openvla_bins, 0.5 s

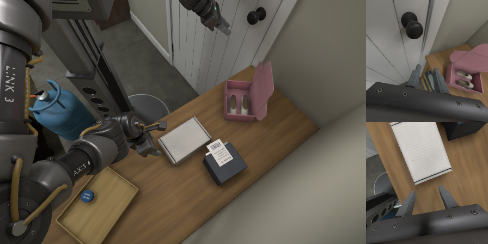R -105 85 693, 26 35 90, 44 79 -44, 58. L 181 -385 789, 74 27 62, 2 91 -42, 30. Base. Camera 767, 2 -42 -91

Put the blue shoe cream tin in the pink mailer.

46 173 106 123 158 186 134 128 128 128 128 128 128 70 128 128 128
